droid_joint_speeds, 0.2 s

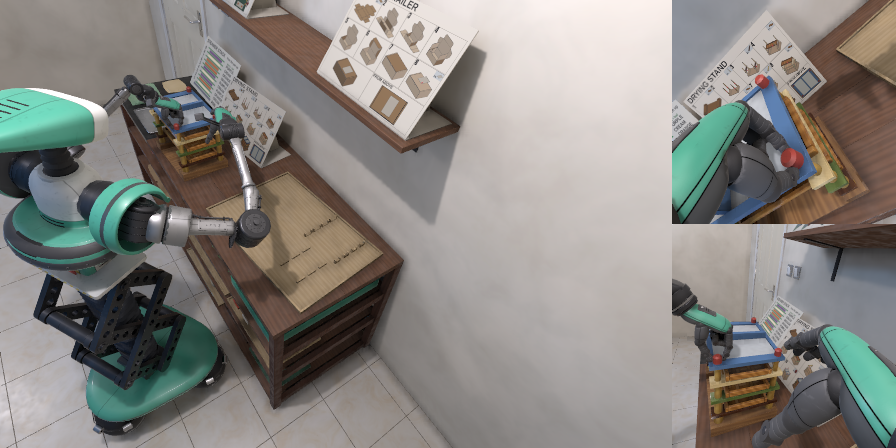R joints 63 51 -45 110 -100 47 -150, 530 -55 393, 11 64 -76, 84 36 41, 96, tips 15 -12 123, 21 106 124, 4 106 125, -13 107 122, -28 104 102. L joints 54 31 -26 92 50 -85 -1, 595 184 276, 4 -2 -100, -88 48 -5, 6, tips 15 -31 124, 16 -60 126, 7 -46 63, -10 -43 56, -22 -42 51. Torso joints 299. Base. Camera -401 -881 1191, 66 21 -72, 42 -90 12

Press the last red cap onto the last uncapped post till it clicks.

[-0.01, 0.02, 0.01, 0.02, 0.00, 0.00, 0.01, 0.00, 0.000, 0.000, 0.000, 0.000, 0.000, 0.000, 0.000, 0.000, 0.000, 0.000, 0.000, 0.000, 0.000, 0.000, 0.000, 0.04, 0.00, 0.01, 0.02, 0.01, -0.05, 0.02, 1.00, 0.004, -0.022, -0.009, 0.004, 0.020, -0.014, 0.000, 0.000, 0.000, 0.000, 0.000, 0.000, 0.000, 0.000, 0.000, 0.000, 0.000, 0.000, 0.00]
